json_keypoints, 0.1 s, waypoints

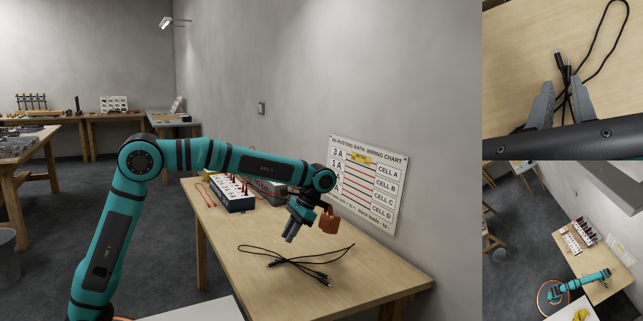R 669 -246 102, -44 12 -89, 29 96 -1, 21. Camera 76 -890 619, 51 81 -28, 85 -53 1
{"arm": {"points": [721.9, -260.7, 208.4, 663.2, -265.8, 101.9, 675.2, -226.3, 101.3]}}

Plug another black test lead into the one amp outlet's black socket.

{"arm": {"points": [704.4, -268.7, 181.0, 645.4, -271.3, 74.6, 657.8, -232.0, 74.7]}}
